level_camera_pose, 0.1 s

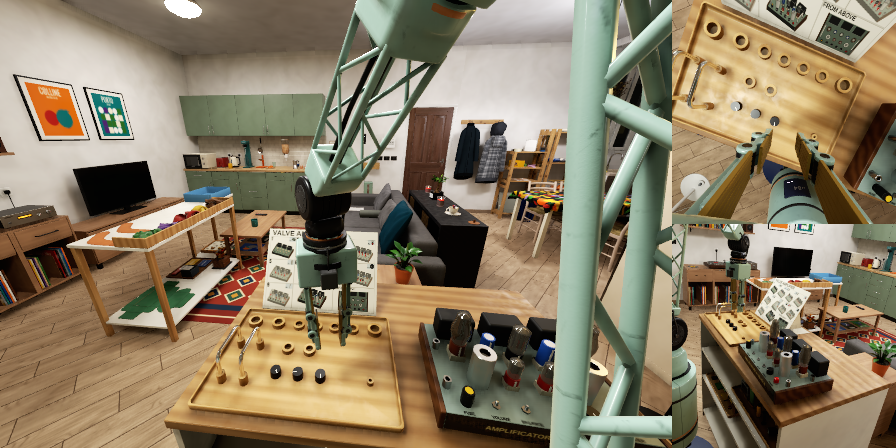R -15 444 445, 3 100 0, 99 -3 14, 46. Base. Head -17 20. Camera 1485, 0 34 94, 100 0 0
R496611361503600500599497514046 B500500500 E500500

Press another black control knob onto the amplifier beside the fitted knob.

R490623363500600500599500516046
